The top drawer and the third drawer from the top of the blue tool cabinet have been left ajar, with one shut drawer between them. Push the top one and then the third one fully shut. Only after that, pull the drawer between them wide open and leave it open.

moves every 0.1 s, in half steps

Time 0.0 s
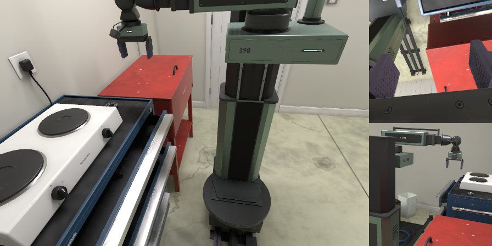C536 R452561445500600500402500519094e477512444

hold
B495500500
B483500500
B467500500
B454500499
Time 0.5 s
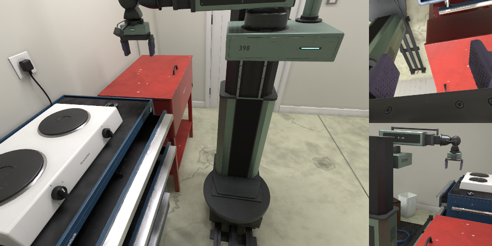C536 R454561455500600500402500519094e479512451

B448500499
B449500500
B457500500
B470500500
B487500500
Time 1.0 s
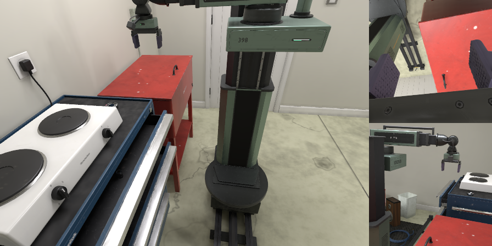C536 R459561478500600500402500519094e483512476

hold
hold
hold
hold
hold
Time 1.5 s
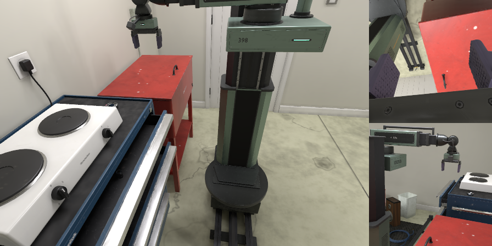C536 R458561477500600500402500519094e483512476

R502500476502500506460
R504500449503500513460
R509498423505500519460
R510496407504500522460
R508494401504500525460
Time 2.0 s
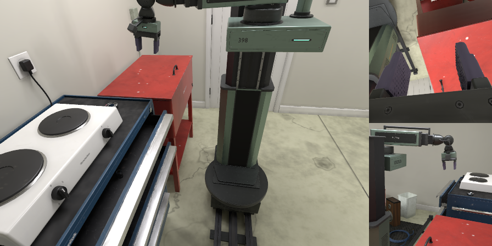C536 R460560462487599503403487519061e491512462

R506492400503500528460
R508490398502500526460
R508488398504500525462
R506484400504498525500
R509482400504498525500
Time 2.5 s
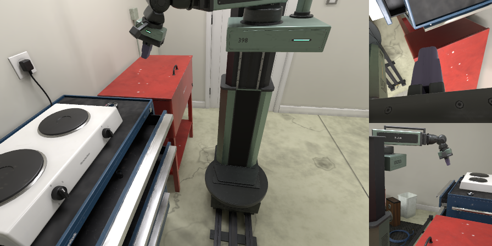C536 R463557431461592508410460517000e503512440

R515482401504500525500
R518480401504500525500
R520478401504498525500
R523478402504500525500
R524476403504500525500
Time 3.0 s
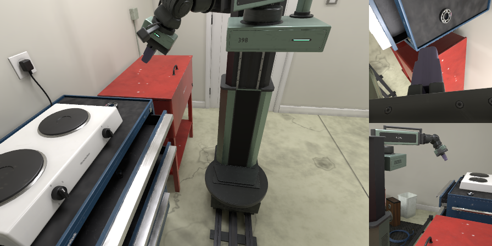C536 R468551407443581512420442515000e515512417

R523474405504498525500
R523472405504498525500
R522470403504500525500
R522470403504500525500
R522470403504500525500
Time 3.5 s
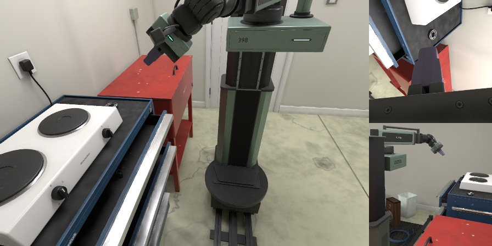C536 R475543378424564515438423512000e525512394

R523468405504500525500
R524468409504500522500
R521472426503498518500
R514478446503498513500
R507488472500500507500
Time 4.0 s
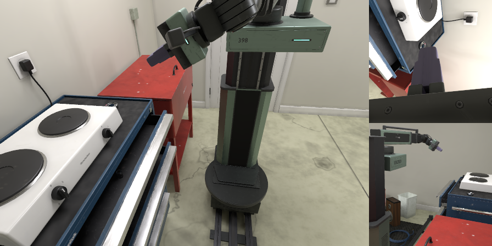C536 R481536358415550516451413509000e533512374

R501496492
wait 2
R500502500
R500506500e500508500
R500516500e500516500
R500522500e500524500
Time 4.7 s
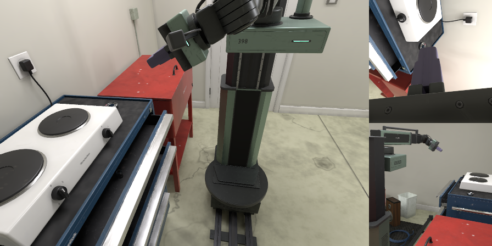C536 R481537358414549516452413510000e533513373

R500528500e500528500
R500536500e500536500
R500542500e499540498
R500548500e497542500
R500554500e497542500
